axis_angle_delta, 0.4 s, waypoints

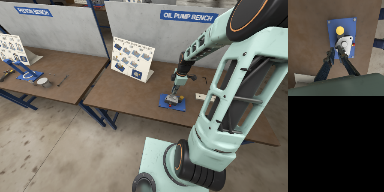R 475 29 98, 0 -1 -100, -98 -18 0, 14. Base. Camera -9 151 671, 56 13 -82, 22 -98 0

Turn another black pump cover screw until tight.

position: 0.0 0.0 0.0; rotation: 0.00 0.01 1.00 53.6
base: 0.0 0.0 0.0
